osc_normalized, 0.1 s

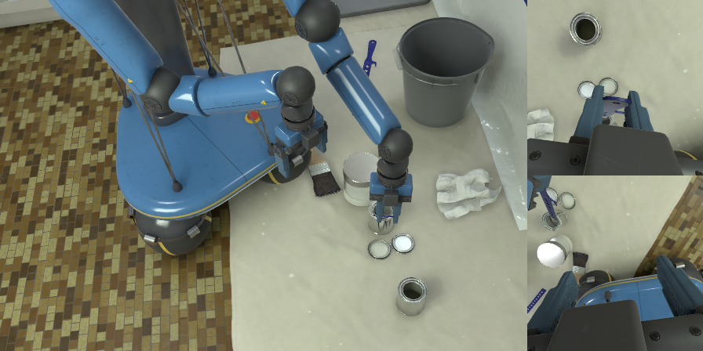R 459 41 521, 0 0 -100, 0 -100 0, 94. L 600 176 311, 12 -14 -98, -70 -71 2, 27. Camera 1142 -444 1576, -53 29 -80, 60 79 -11

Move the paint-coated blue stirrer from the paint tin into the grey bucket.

[0.000, 0.000, 0.000, 0.000, 0.000, 0.000, -1.00, 0.031, -0.010, 0.081, -0.012, 0.009, 0.015, 0.99]
